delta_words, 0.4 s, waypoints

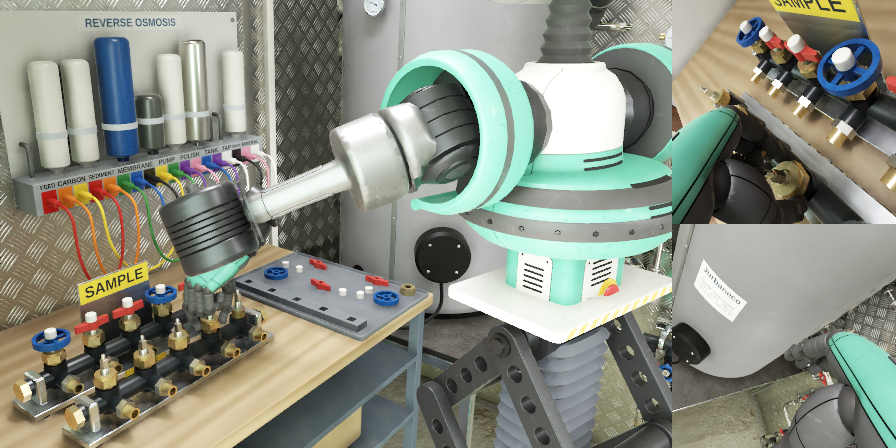R 449 111 1271, 0 100 -1, -13 1 99, 96, tips 15 -12 123, 21 106 124, 4 106 125, -13 107 122, -28 104 102. L -213 510 974, 0 100 -1, 84 0 54, 17, tips 16 -25 124, 15 -70 126, 6 -44 73, -10 -40 66, -21 -39 59. Base. Camera 597, 0 32 95, 100 -1 0

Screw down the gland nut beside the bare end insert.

R left 1 L left 1 down 2 cw 28 close 17t501480494i503522493m500500496r500500496l501500497 B500500500
